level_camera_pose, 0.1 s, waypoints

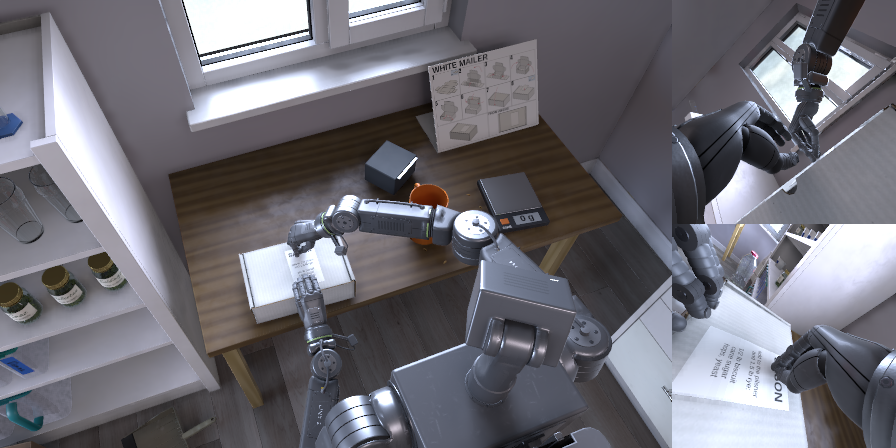R -136 1161 726, -21 98 1, -98 -21 4, 0, tips 12 38 100, 20 42 106, 3 39 104, -10 43 102, -23 44 92. L -101 1137 618, -25 36 90, 7 93 -36, 18, tips 13 -24 104, 18 -54 105, 4 -55 105, -10 -54 102, -23 -56 92. Base. Camera 1261, -3 82 57, 100 3 0
R466790431479598501402479504000t500500500i500500500m500500500r500500500l500500500 L475784405475536590507593464018t500500500i500500500m500500500r500500500l500500500 B500500500

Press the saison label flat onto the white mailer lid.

R466791431479598500402479504000t499498501m500502501r500501500 L477787397474535590507594465019
